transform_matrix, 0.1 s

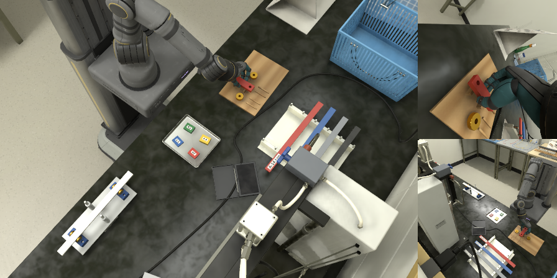R 387 168 -10, 29 0 -96, -2 100 0, 19, tips 13 23 104, 18 55 105, 4 56 105. Base. Camera 726 -457 1222, -23 29 -93, 79 61 0
matrix: -0.956 -0.024 0.292 0.387 -0.024 1.000 0.003 0.168 -0.291 -0.004 -0.957 -0.010; gripper: 0.019; thumb: 0.013 0.023 0.104; index: 0.018 0.055 0.105; middle: 0.004 0.056 0.105
base: 0.000 0.000 0.000

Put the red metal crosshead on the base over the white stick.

matrix: -0.957 -0.007 0.290 0.389 -0.005 1.000 0.005 0.163 -0.290 0.003 -0.957 0.021; gripper: 0.004; thumb: 0.014 0.038 0.100; index: 0.018 0.044 0.102; middle: 0.004 0.052 0.104
